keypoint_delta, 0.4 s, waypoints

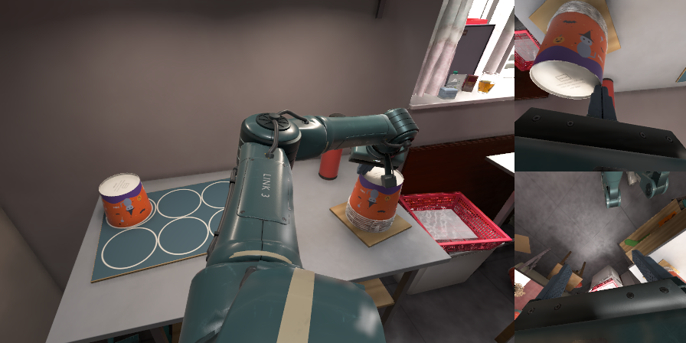R 550 254 164, 0 100 0, -96 0 28, 110. L 282 420 608, 2 85 53, -97 -10 20, 0. Base. Camera 1259, 0 57 82, 100 0 0

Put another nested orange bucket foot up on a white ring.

R500500501 L501453500495501501504501499 B500500500
